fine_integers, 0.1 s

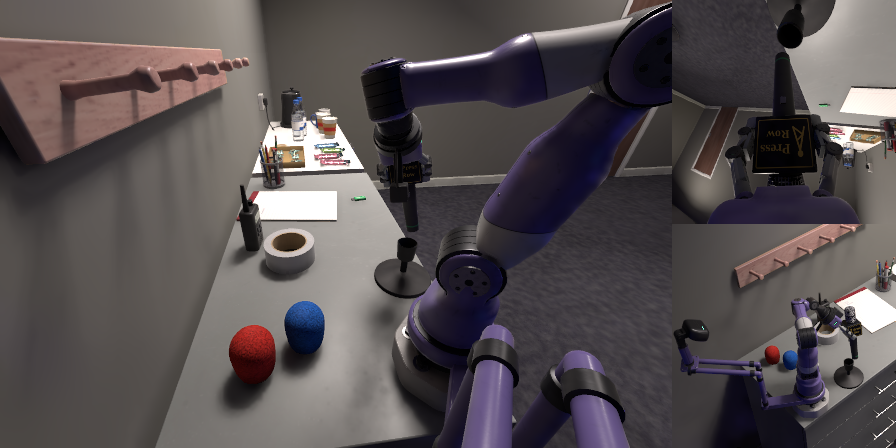R 123 -181 232, -6 -64 -77, 95 21 -25, 58. Camera 37 318 430, 36 -78 -52, -91 -42 0
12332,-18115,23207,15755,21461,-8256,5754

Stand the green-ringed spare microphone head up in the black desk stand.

11982,-17349,23145,16763,20514,-8017,4768
